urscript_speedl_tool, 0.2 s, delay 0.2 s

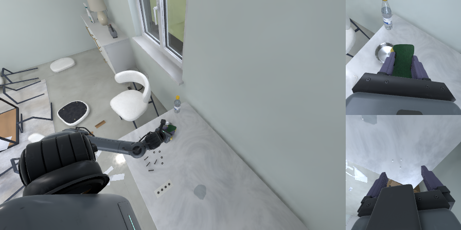R 281 701 -239, 0 100 0, 97 0 -24, 94. L -21 725 340, 37 71 60, 85 0 -53, 45. Base. Head 54 57. Camera 1007, 0 84 54, 100 0 0

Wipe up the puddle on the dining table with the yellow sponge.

speedl(in_tool([0.000, 0.000, 0.000, 0.00, 0.00, 0.00]), a=5) # right
rq_move(0) # right
speedl(in_tool([0.000, 0.000, 0.000, 0.00, 0.00, 0.00]), a=5) # left
rq_move(139) # left
set_base([-0.002, 0.002, 0.00])
set_head([0.00, 0.00])
